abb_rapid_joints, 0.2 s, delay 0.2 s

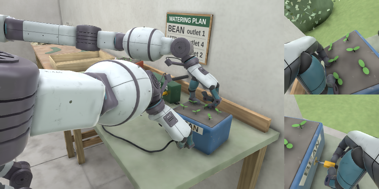R joints 113 82 -104 119 -133 69 -39, 646 -486 861, 38 31 -87, 16 -95 -27, 4, tips 26 39 133, 27 72 136, 9 56 78. L joints 109 -16 -84 39 92 -50 -23, 817 -428 928, 3 -6 -100, -29 95 -6, 14, tips 23 -34 132, 26 -84 135, 8 -54 93. Torso joints 425. Base. Camera 226 -945 1306, 47 79 -40, 86 -51 0
T_ROB_R: MoveAbsJ [112.5,82.1,-103.8,118.9,-132.6,69.3,-39.0], vmax, fine, tool0;
T_ROB_R: g_MoveTo 4.1;
T_ROB_R: Set_thumb [25.6,39.3,132.9];
T_ROB_R: Set_index [26.8,71.8,136.0];
T_ROB_R: Set_middle [8.9,56.0,77.9];
T_ROB_L: MoveAbsJ [109.0,-16.3,-83.7,39.5,91.7,-50.2,-22.8], vmax, fine, tool0;
T_ROB_L: g_MoveTo 14.4;
T_ROB_L: Set_thumb [22.6,-34.2,131.6];
T_ROB_L: Set_index [25.6,-83.6,134.7];
T_ROB_L: Set_middle [8.3,-54.3,93.2];
Set_torso [425.3];
Set_base [0.0,0.0,0.0];

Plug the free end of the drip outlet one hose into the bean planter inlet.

T_ROB_R: MoveAbsJ [112.3,81.6,-103.6,118.1,-132.9,68.3,-39.2], vmax, fine, tool0;
T_ROB_R: g_MoveTo 0.0;
T_ROB_R: Set_thumb [26.7,46.0,130.7];
T_ROB_R: Set_index [28.6,64.0,131.9];
T_ROB_R: Set_middle [8.9,56.0,78.9];
T_ROB_L: MoveAbsJ [108.3,-16.3,-83.9,39.2,91.5,-49.5,-23.2], vmax, fine, tool0;
T_ROB_L: g_MoveTo 20.7;
T_ROB_L: Set_thumb [26.7,-28.6,136.6];
T_ROB_L: Set_index [25.7,-84.4,135.0];
T_ROB_L: Set_middle [8.2,-54.3,93.4];
Set_base [0.1,0.0,0.0];
